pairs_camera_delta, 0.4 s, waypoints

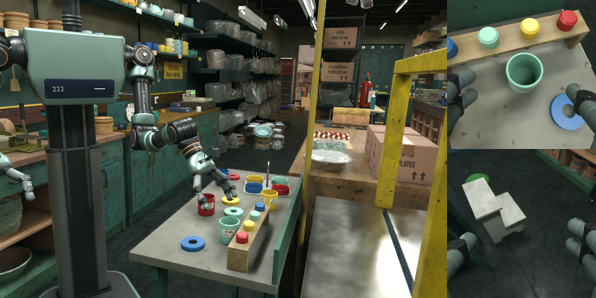R -503 119 726, 55 71 -45, -72 14 -68, 97, tips 0 -58 145, 12 57 147, -12 57 147. L -13 145 921, 48 85 -21, -61 15 -78, 97, tips 0 58 146, 12 -57 147, -12 -57 147. Base. Camera 461, 3 -97 -23

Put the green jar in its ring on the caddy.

R: position x=+0 y=+0 z=+0 grip=+1 thumb thumb_x=+0 thumb_y=+0 thumb_z=+0 index index_x=+0 index_y=+0 index_z=+0 middle middle_x=+0 middle_y=+0 middle_z=+0 | L: position x=+5 y=+9 z=-11 rotation rx=+1.1 ry=-3.0 rz=+0.1 grip=+1 thumb thumb_x=+0 thumb_y=+1 thumb_z=+0 index index_x=+0 index_y=+0 index_z=+0 middle middle_x=+0 middle_y=+0 middle_z=+0 | base forward=+0 left=+0 turn_left=+0.0
